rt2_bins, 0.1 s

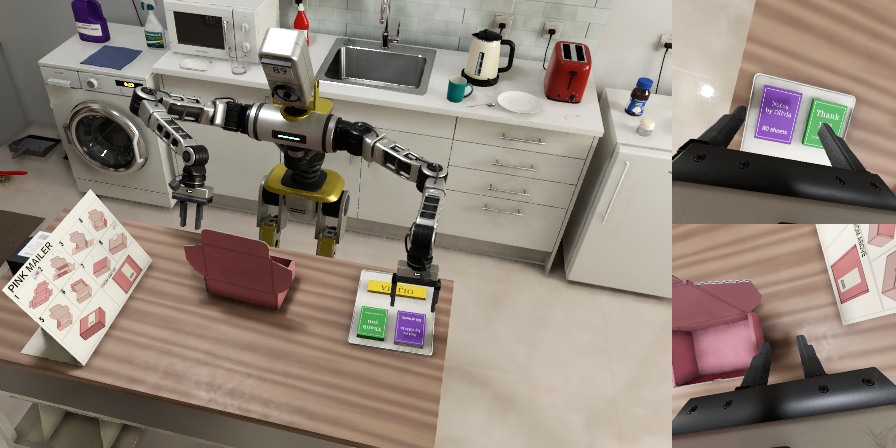R 479 -190 186, 43 0 -90, 1 -100 0, 36. L 546 506 124, 31 3 -95, 10 -100 0, 101. Base. Camera 1682 557 1373, -73 -18 -65, -26 96 3

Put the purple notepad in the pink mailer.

0 128 128 128 128 128 128 171 128 129 112 128 128 128 28 128 128 128
